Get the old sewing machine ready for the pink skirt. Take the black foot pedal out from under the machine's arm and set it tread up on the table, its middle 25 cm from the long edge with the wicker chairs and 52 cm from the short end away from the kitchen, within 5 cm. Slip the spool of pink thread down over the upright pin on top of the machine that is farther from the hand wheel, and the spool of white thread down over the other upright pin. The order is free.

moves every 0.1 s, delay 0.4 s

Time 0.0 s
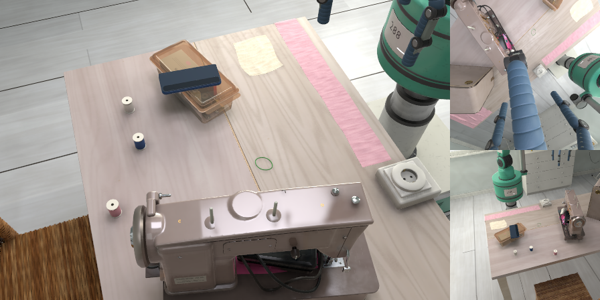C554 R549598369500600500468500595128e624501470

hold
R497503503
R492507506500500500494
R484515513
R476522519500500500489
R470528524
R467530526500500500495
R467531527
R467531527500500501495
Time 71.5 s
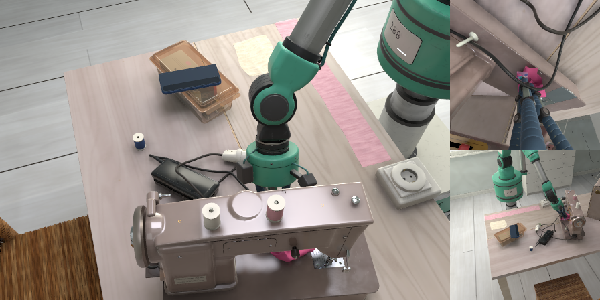C554 R523717352505588453510546588024e585560446

R499492505
R499483510
R498473515
R498469519501500500509
R497466522
R497464524500500500529
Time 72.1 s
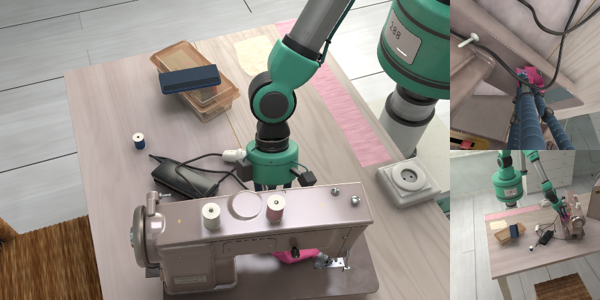C554 R522714354505588453510547588024e586557448

R496465525
R495467526501500500537
R495472522
R497478518501500499504
R497484513
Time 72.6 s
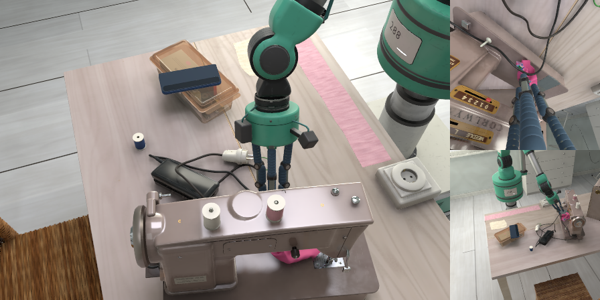C554 R521696366504588452510547588050e592544459

R498490508
R499495504
hold
hold
hold
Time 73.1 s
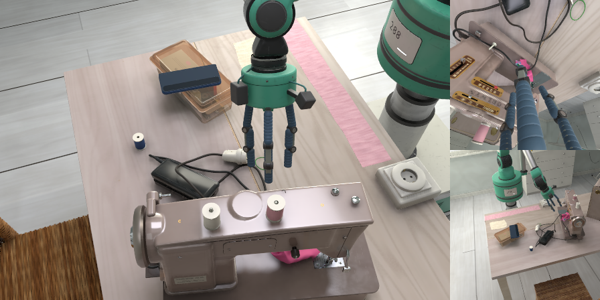C554 R519685374504588453511546588070e595537466

R500500500
hold
hold
R501506491496499500489
R503513481493498500466
R505523469489497499500
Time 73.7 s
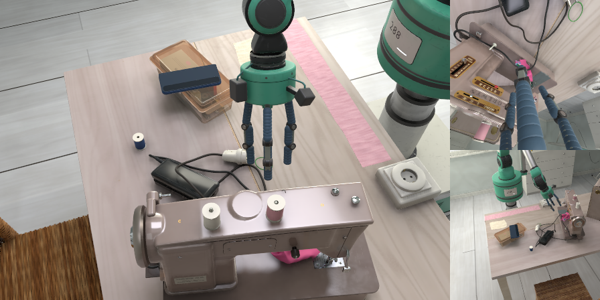C554 R519685374504588453511546588070e595537466

R507528460484496498460
R508532457482496498460
R507531458482497498460
R506526465485497498469
R504524473488498499500
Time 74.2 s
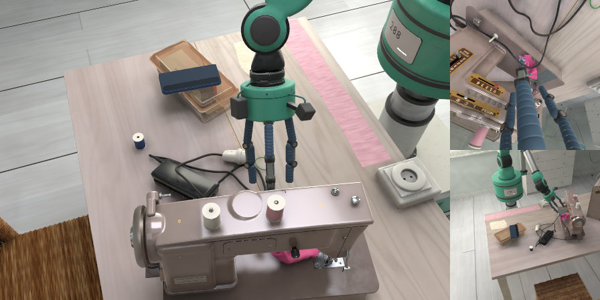C554 R521694362508580441508558581056e591547462

R503521481492499500500
R503521488
R501522492
R501522495
R500519498
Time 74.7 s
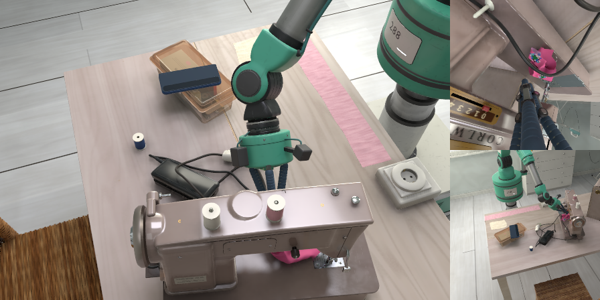C554 R524708346514565426506574567002e584567455

R499515503
R497508509
R496500514
R497488512
R498479509
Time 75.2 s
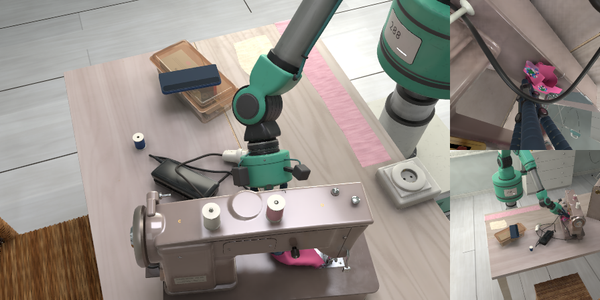C554 R524718344514565425506575566002e581575452

R498472513
R497470522500500500511
R495468530503500500500
R495468534507499501540
R495469533512499503540
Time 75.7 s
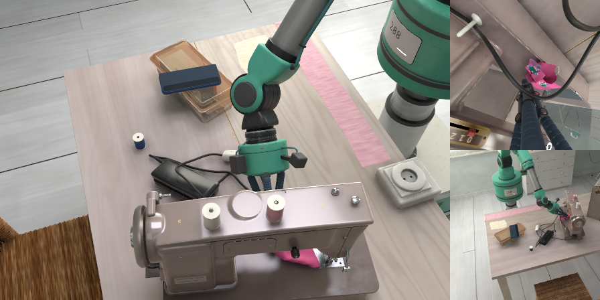C554 R523711350513564425506575565002e583569457

R496473531516500504540
R497477526516500504530
R497481521514500503520
R497487515510500502500
R499492509507500501500
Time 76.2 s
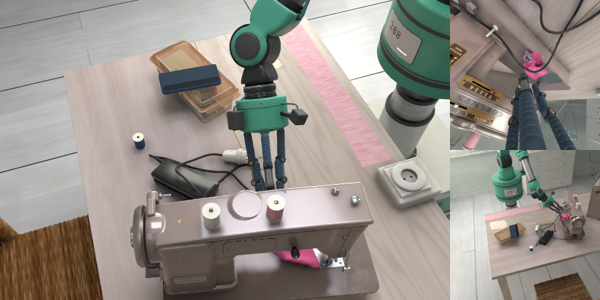C554 R520695367509575435504565576050e590551466

R500497505
hold
hold
hold
hold
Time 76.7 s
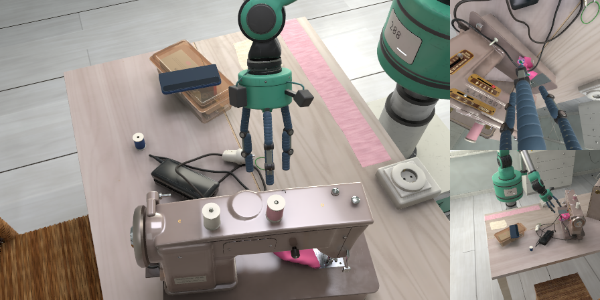C554 R520689374506584447502553585070e593541467

hold
R500499500
hold
hold
hold
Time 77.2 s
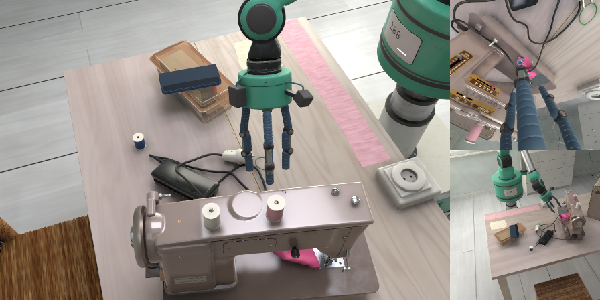C554 R519689374507585447502553585070e593541467

hold
hold
hold
hold
hold
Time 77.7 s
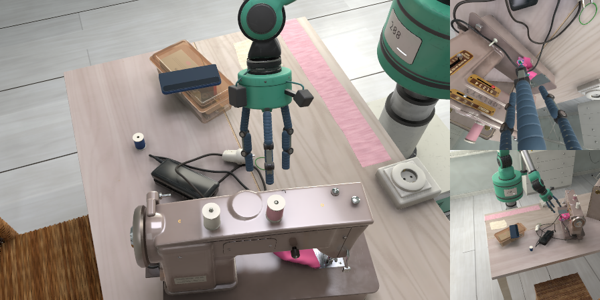C554 R519689374507585447502553585070e593541467

done
